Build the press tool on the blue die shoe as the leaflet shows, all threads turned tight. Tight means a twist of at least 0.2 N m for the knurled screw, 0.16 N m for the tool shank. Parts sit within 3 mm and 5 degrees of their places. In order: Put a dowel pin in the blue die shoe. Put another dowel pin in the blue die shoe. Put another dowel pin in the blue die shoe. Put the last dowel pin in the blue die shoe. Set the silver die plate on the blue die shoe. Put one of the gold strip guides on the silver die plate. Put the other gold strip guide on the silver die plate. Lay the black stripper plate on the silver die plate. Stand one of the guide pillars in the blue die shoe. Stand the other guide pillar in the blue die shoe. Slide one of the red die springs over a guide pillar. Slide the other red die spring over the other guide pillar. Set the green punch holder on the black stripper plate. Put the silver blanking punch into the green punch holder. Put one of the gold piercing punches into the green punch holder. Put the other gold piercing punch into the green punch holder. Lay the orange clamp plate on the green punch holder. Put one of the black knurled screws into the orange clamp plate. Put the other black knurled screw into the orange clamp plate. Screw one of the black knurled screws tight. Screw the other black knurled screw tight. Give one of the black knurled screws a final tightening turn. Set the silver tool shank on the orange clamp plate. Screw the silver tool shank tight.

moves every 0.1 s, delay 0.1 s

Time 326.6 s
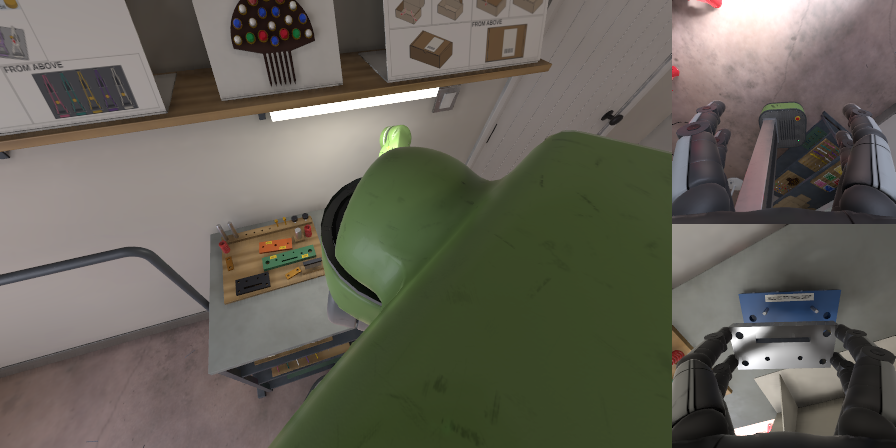C552 R545671414499600500600501493112t518436648i518563647m482563647r482436647e528607339 L425647106500600500418500557126t518574647i518426647m482426647r482574647e455609172 E440552

R502526499501500499500
R500513499
R499504499
R499500499
hold
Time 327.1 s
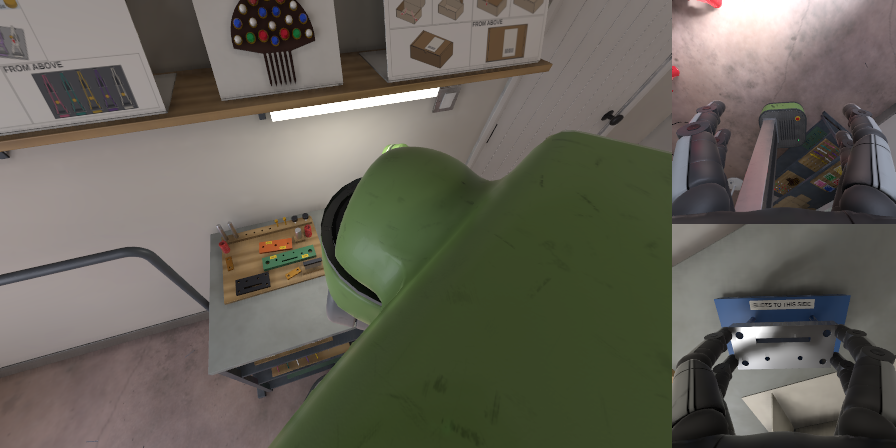C552 R548684414500600500600500494112t518436648i518563647m482563647r482436647e529610340 L425647106500600500418500557126t518574647i518426647m482426647r482574647e455609172 E440552

hold
hold
hold
hold
hold
R500496498
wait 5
R499496498
hold
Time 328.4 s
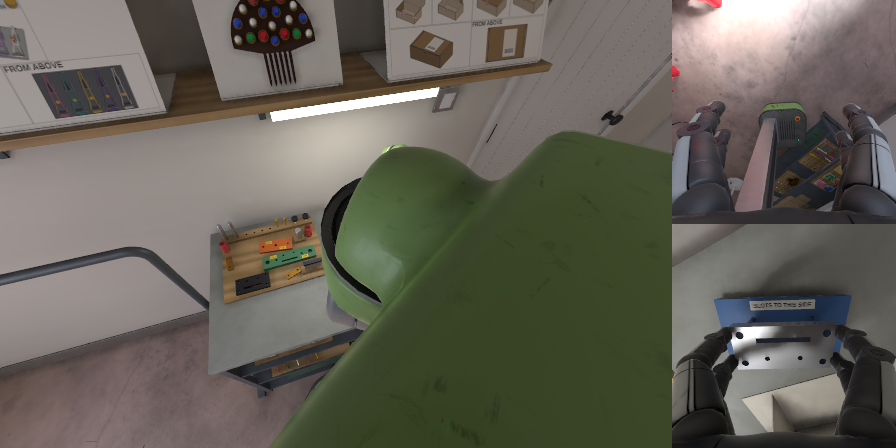C552 R548684415500600501600500494112t518436648i518563647m482563647r482436647e529610340 L425647106500600500418500557126t518574647i518426647m482426647r482574647e455609172 E440552

hold
R500496498
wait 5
R500498499
R500500499
R500501498
R500501498
